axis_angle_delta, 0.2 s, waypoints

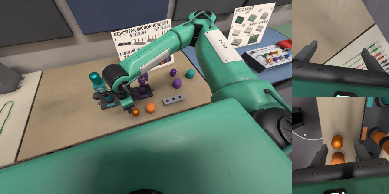R 348 7 118, 0 -1 -100, 99 17 0, 64. L 448 460 297, -1 0 -100, -60 80 1, 110. Base. Camera 118 -18 568, 48 -15 -86, -30 -95 0

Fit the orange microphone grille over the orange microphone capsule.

right position: -0.8 -2.5 -2.8; rotation: 0.00 0.02 1.00 17.5
left position: 0.0 0.0 0.0; rotation: 1.00 -0.07 -0.05 0.1
base: 0.0 0.0 0.0
